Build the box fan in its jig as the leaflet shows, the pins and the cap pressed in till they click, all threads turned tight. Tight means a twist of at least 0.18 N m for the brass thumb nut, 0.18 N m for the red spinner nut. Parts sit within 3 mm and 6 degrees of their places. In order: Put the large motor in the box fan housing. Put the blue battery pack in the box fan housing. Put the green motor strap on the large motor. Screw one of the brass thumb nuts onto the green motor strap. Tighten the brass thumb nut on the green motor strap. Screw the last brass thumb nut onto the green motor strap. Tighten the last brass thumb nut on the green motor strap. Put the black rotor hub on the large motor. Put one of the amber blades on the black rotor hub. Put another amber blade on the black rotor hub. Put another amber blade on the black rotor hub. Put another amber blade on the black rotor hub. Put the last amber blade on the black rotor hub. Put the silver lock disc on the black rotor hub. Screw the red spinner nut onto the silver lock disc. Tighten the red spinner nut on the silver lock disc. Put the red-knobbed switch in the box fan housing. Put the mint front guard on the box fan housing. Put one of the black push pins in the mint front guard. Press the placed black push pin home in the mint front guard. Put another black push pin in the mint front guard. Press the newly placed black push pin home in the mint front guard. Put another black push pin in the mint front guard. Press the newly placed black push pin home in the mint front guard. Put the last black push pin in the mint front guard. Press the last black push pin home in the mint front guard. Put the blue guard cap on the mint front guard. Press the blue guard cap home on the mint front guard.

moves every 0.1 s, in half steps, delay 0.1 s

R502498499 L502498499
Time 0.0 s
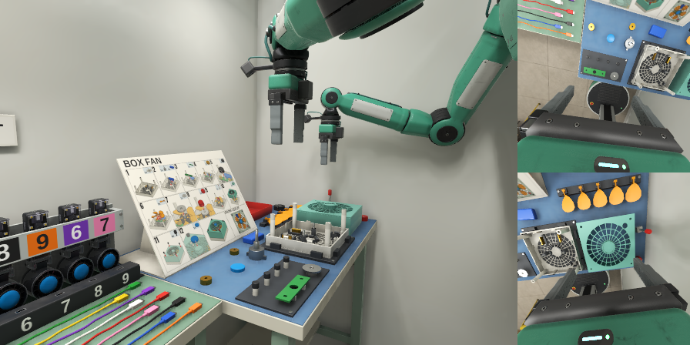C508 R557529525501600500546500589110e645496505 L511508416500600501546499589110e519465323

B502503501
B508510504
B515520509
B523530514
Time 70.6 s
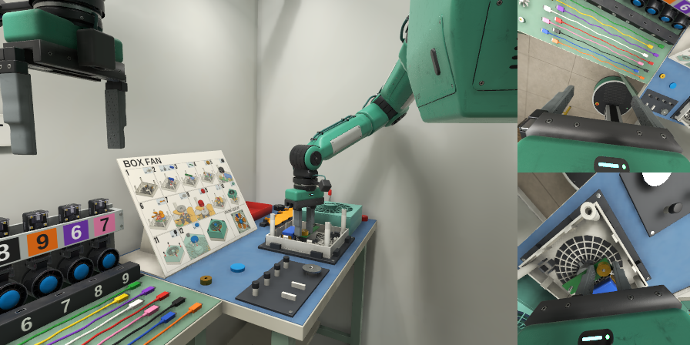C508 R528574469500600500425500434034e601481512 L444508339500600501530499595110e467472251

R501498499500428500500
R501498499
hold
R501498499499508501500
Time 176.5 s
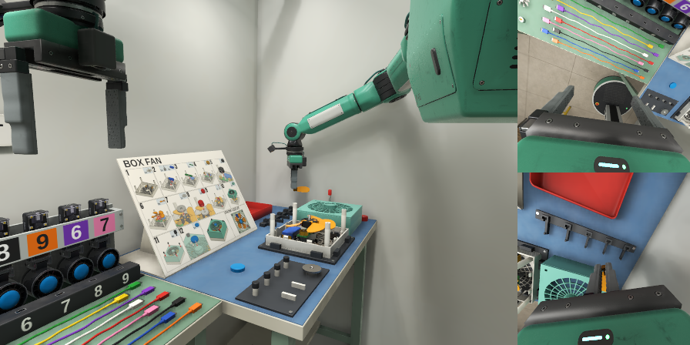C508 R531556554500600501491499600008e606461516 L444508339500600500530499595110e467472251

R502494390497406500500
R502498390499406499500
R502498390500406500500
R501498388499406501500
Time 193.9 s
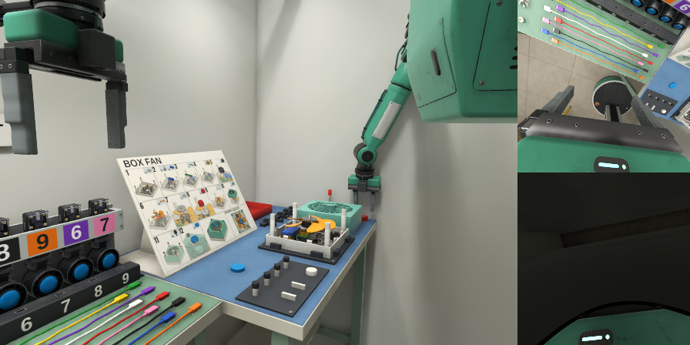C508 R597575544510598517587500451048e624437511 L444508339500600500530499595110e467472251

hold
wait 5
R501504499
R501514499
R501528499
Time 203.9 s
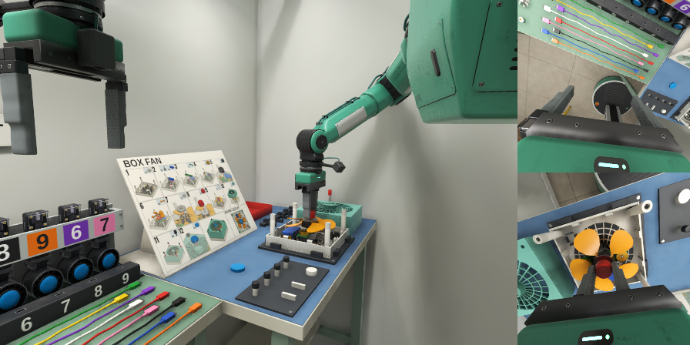C508 R534564478500600500443500418031e606465516 L444508339500600501530499595110e467472251

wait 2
R501498499500550500500
R501498499500598500500
R501498499500622500500
R501498499500624500500
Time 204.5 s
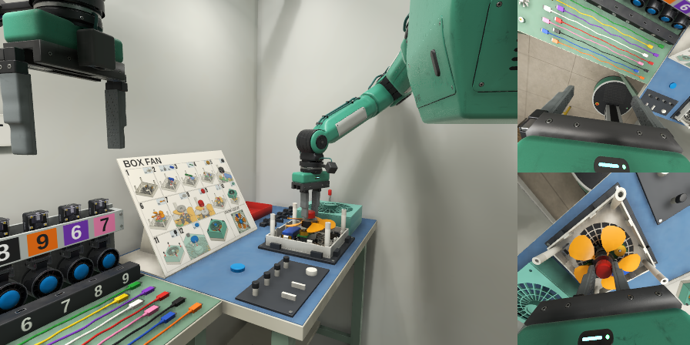C508 R534564478500600500414500450031e606465515 L444508339500600501530499595110e467472251

R501498499500626500500
R501498499499624499500
R501498499499624499500
R501498499500624500500
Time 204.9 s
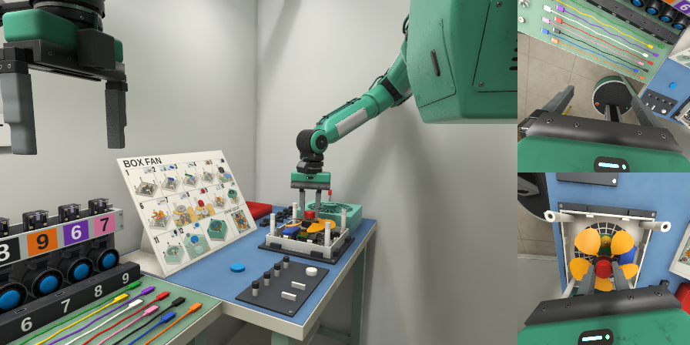C508 R533564478500600500406500535031e607466515 L444508339500600501530499595110e467472251

R501498499499626499500
R501498499499624499500
R503498497499624499500
R503498497499624499500
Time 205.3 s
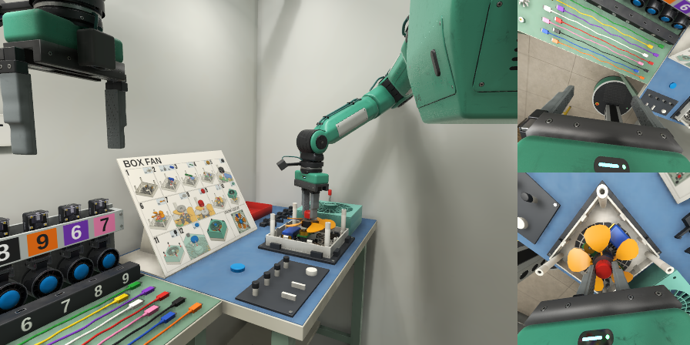C508 R533564478500600500469500595031e608466515 L444508339500600501530499595110e467472251

R503498497499624499500
R503498497499626499500
R503498497499626499500e497502500
R502498496499624499500
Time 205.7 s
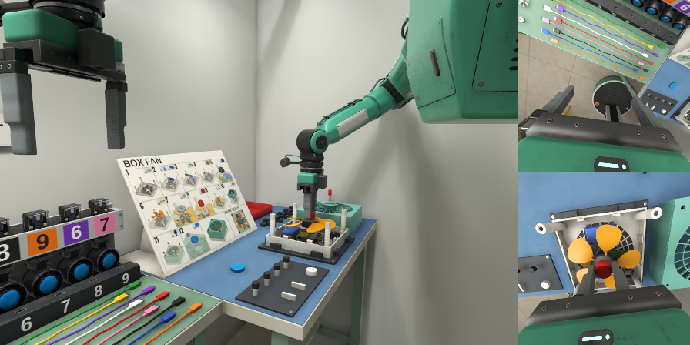C508 R533564478500600500554500584031e608467515 L444508339500600501530499595110e467472251

R500498497499624499500
R500498497500626500500
R501498499500626500500
R501498499500624500500
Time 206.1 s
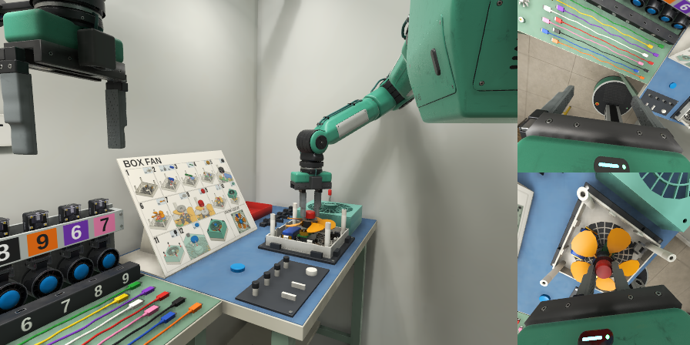C508 R534564478500600500599500511031e608468514 L444508339500600500530499595110e467472251

R501498499500624500500
R501498499500616500500
R501498499500576500500
hold
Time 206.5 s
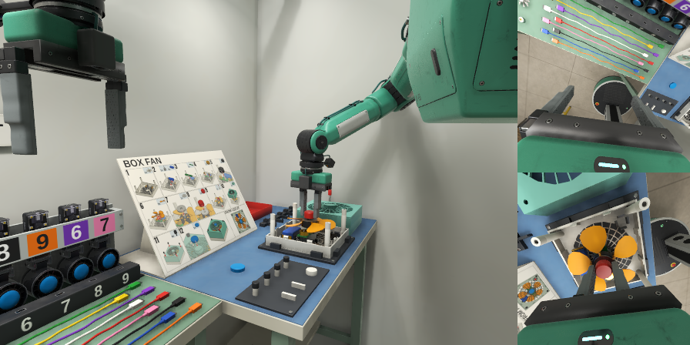C508 R534564478500600500575500434031e609469514 L444508339500600501530499595110e467472251

R501498499500506500500
hold
hold
R501498499500500500510
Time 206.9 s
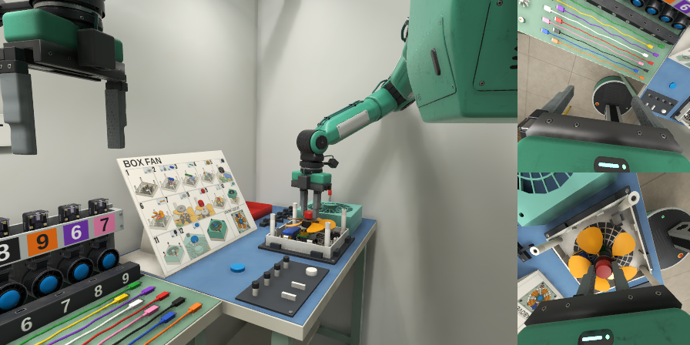C508 R534564478500600500571500429031e610469514 L444508339500600501530499595110e467472251

R501498499500500500509
R501498499500492500500
R501498499500452500500
R501498499500410500500
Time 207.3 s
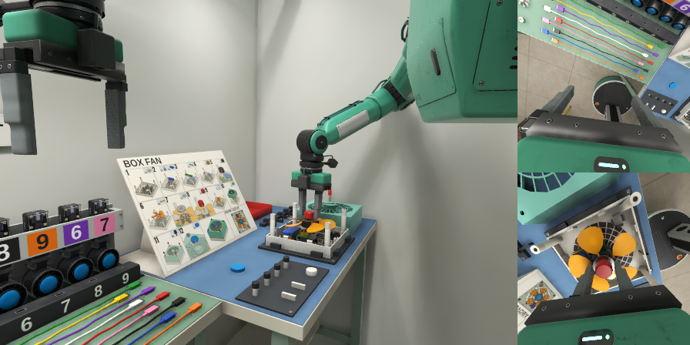C508 R533564478500600500574500433040e610469514 L444508339500600501530499595110e467472251

R501498499500386500500
R501498499500380500500
R503498497501382501500
R500498497500382503500
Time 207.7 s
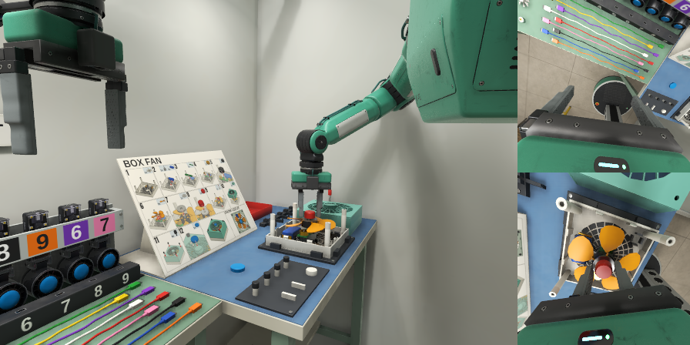C508 R534564478500600500600500507040e609469514 L444508339500600501530499595110e467472251

R502498496500380500500
R501498499500380500500
R501498499500382500500
R501500499500382500500e490494504
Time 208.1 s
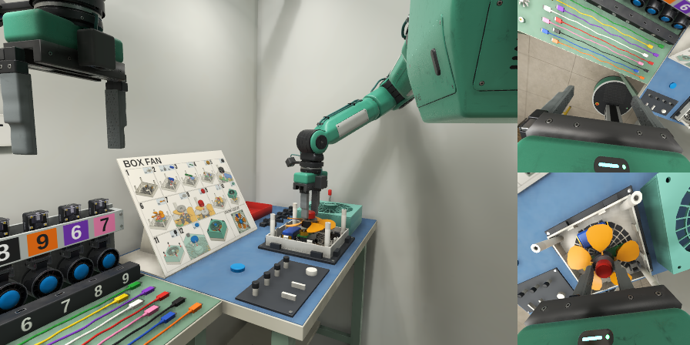C508 R533564478500600500560500580040e609468514 L444508339500600501530499595110e467472251

R501500499500382500500
R500498500501382501500
R503498497501380501500
R503496497500380500500
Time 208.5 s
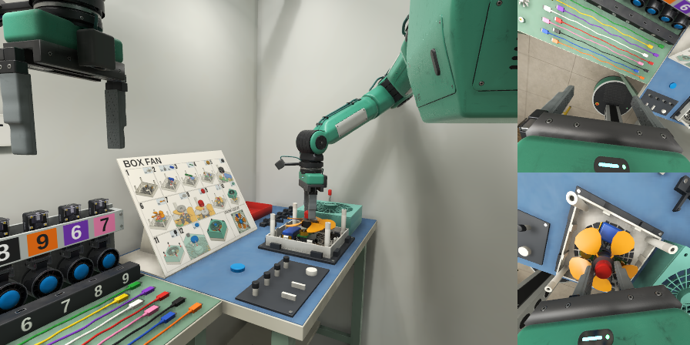C508 R533564478500600500481500598040e607466515 L444508339500600500530499595110e467472251

R501498499500382500500
R500498500500382500500
R501498499500382500500
R501498499500380500500
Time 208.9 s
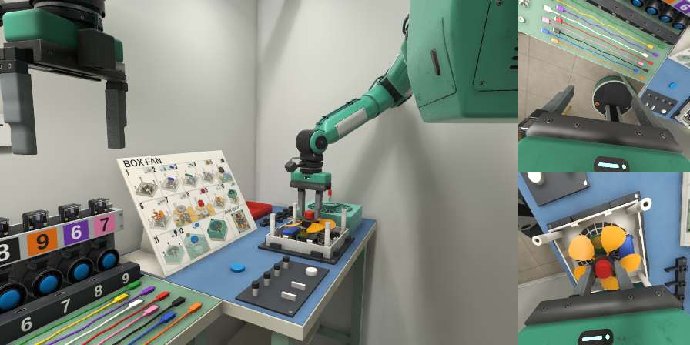C508 R533564478501600500413500550040e607466515 L444508339500600501530499595110e467472251

R503498497500382503500
R501498499500380503500
R501498499501382501500
R501498499500382500500
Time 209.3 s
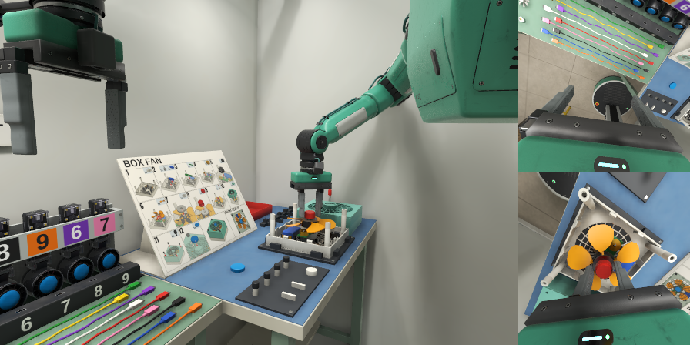C508 R534564478500600500405500467040e607465515 L444508339500600501530499595110e467472251

R501498499500382500500
R500498500500380500500
R501498499501380501500
R503498497500388503460
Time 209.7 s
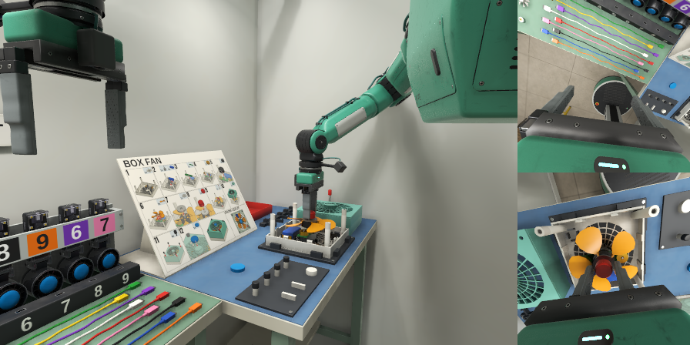C508 R533564478501600500462500408040e606465515 L444508339500600501530499595110e467472251

R501498499500428500500
R501498499500472500500
hold
R501498499500508500500
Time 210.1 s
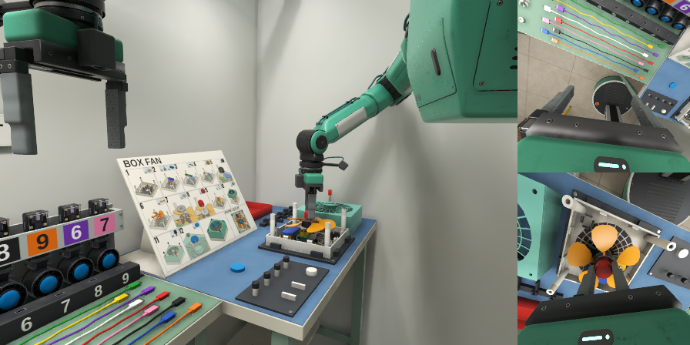C508 R534564478500600500504500400030e606465515 L444508339500600501530499595110e467472251

R501498499500548500500
R501498499500592500500
R501498499500616500500
R501498499500618500500
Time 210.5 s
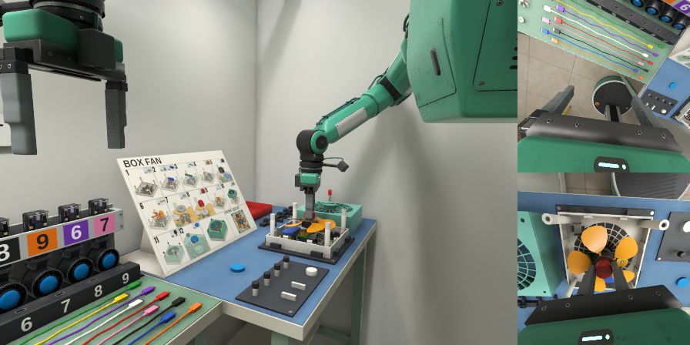C508 R534564478500600500462500408030e606465515 L444508339500600501530499595110e467472251

R501498499500618500500
R501498499500620500500e497502500
R501498499499620499500
R501498499499620499500
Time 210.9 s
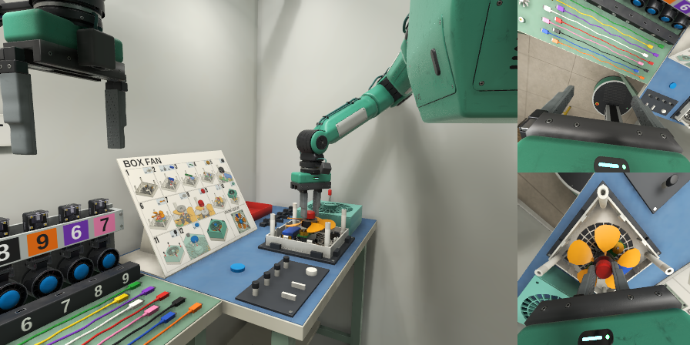C508 R534564478500600500405500468030e607465515 L444508339500600501530499595110e467472251

R501498499499620499500
R501498499500620497500
R501498499500618497500
R501498499499618499500
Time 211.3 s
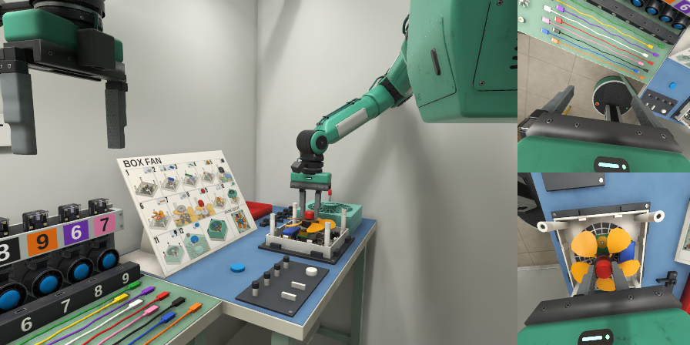C508 R533564478500600500413500550030e607466515 L444508339500600501530499595110e467472251

R503498497499620499500
R503498497499620499500
R503498497499620499500
R503498497499620499500
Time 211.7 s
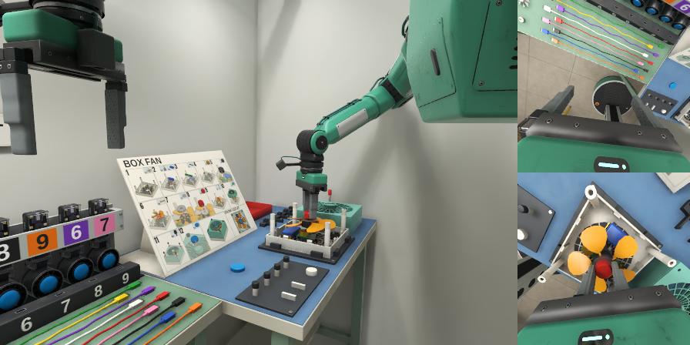C508 R533564478500600500481499598030e608467515 L444508339501600500530499595110e467472251

R503498497499618499500e496500501
R503498497497620500500
R503498497497620500500
R501498499499620499500
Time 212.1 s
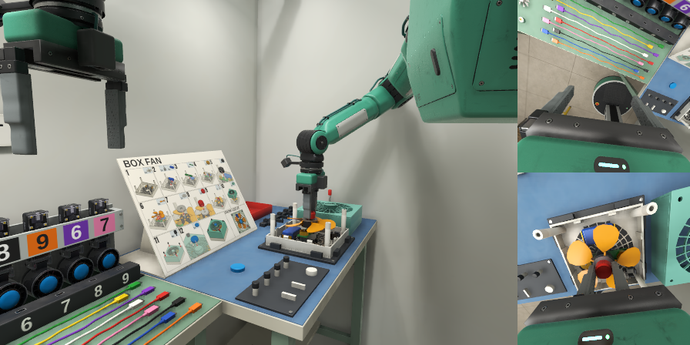C508 R534564478500600500561500579030e608467515 L444508339500600501530499595110e467472251

R500498497500618500500
R500498497500620500500
R500498497500620500500
R501498499500620500500
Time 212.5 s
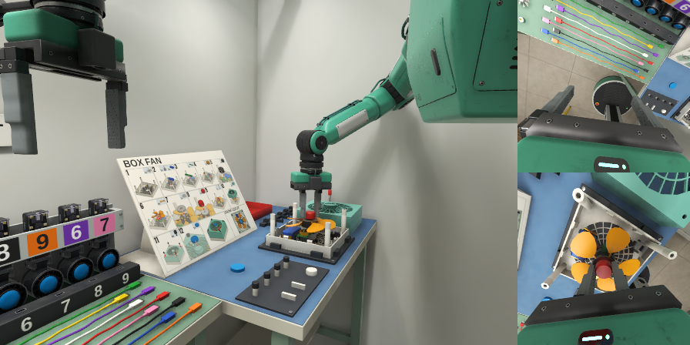C508 R534564478500600500600500507030e608468514 L444508339500600500530499595110e467472251

R501498499500618500500
R501498499500610500500
R501498499500572500500
R501498499500530500500
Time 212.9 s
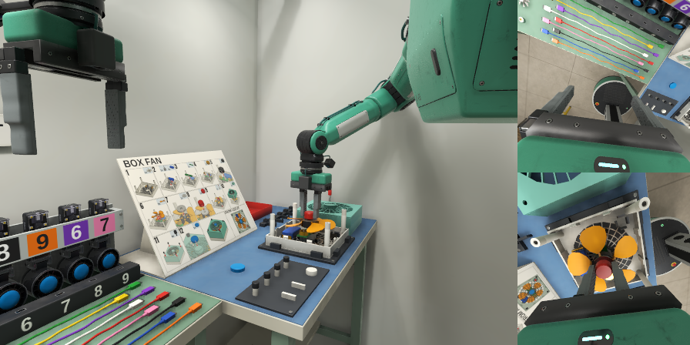C508 R533564478500600500575500433030e609469514 L444508339500600501530499595110e467472251

hold
hold
R501498499500500500510
hold
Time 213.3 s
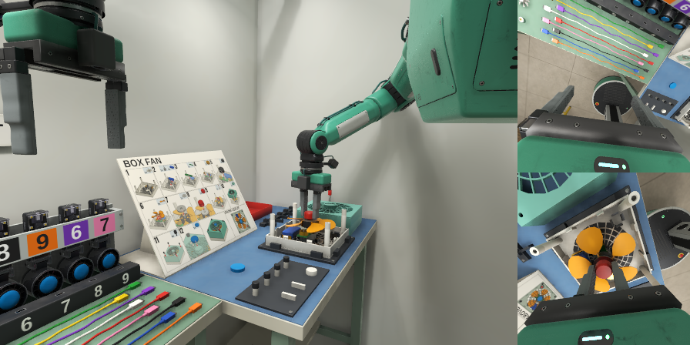C508 R533564478500600500571500429032e609469514 L444508339500600501530499595110e467472251

hold
hold
R501498499500492500500
R501498499500452500500
R501498499500410500500
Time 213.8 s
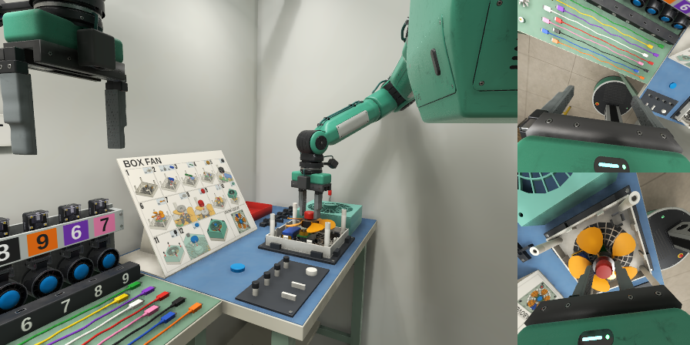C508 R533564478500600500572500430040e609469514 L444508339500600501530499595110e467472251

R501498499500386500500
R503500497500382500500
R503498497500380503500
R501498499500382503500
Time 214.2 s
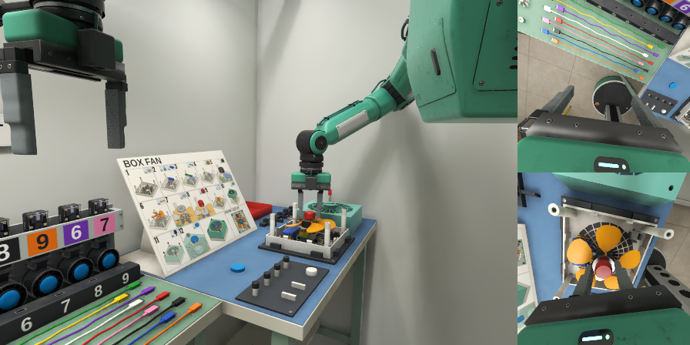C508 R534564478500600500600500496040e609469514 L444508339500600501530499595110e467472251

R501498499500380500500
R500498497500382500500
R500498497500382500500
R501498499501380501500
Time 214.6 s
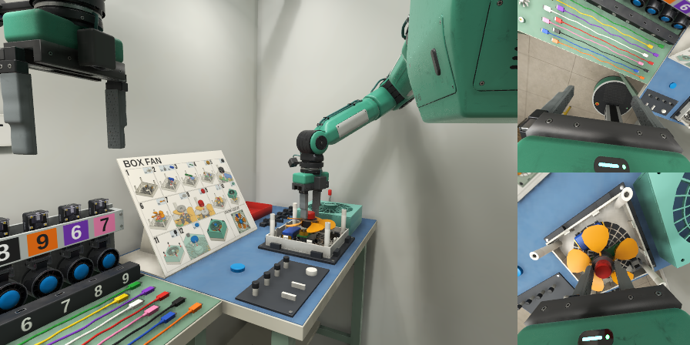C508 R533564478500600500569500572040e608468514 L444508339500600501530499595110e467472251

R501498499501380501500
R501498499500382500500e493494504
R501498499500382500500
R501498499500380500500
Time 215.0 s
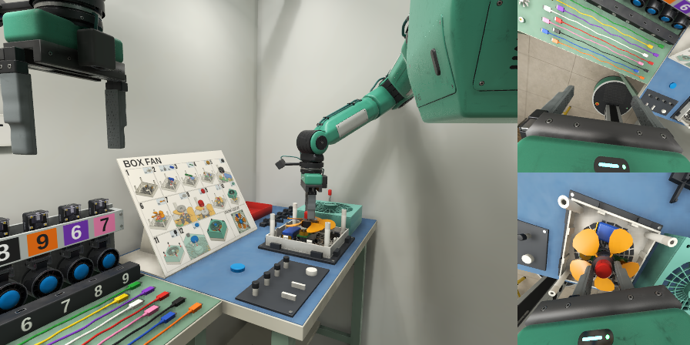C508 R534564478500600500491500600040e608467515 L444508339500600501530499595110e467472251

R503498497500382500500
R501498499501382501500
R501498499501382501500
R501498499500380500500
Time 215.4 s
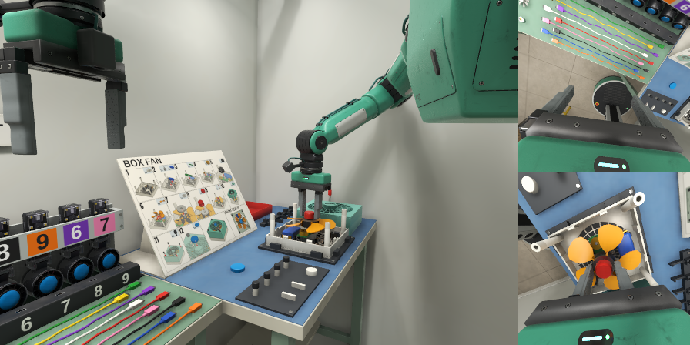C508 R534564478500600500419500559040e607466515 L444508339500600501530499595110e467472251

R501498499500380500500
R501498499499380501500
R501498499500382503500
R501498499501382501500
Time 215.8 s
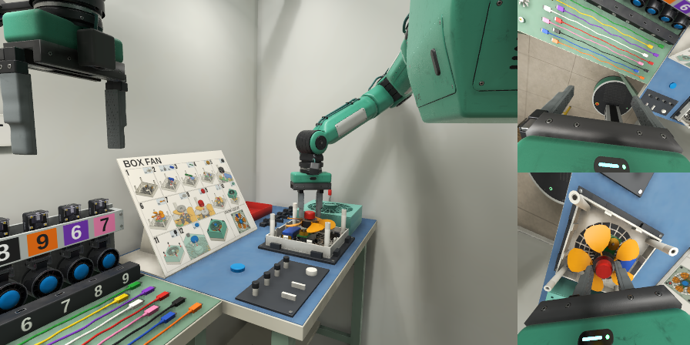C508 R533564478501600500402500478040e607466515 L444508339500600501530499595110e467472251

R501498499501382501500
R501498499500380500500
R501498499500380500500
R501500499500388500460
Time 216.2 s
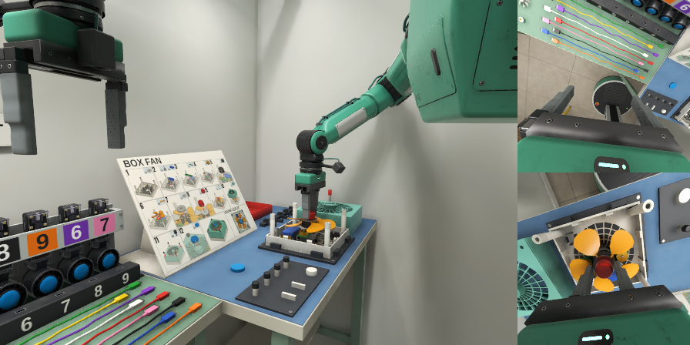C508 R534564478500600500452500412040e606465515 L444508339500600501530499595110e467472251

R501498499500428500500
hold
hold
R501498499500508503500
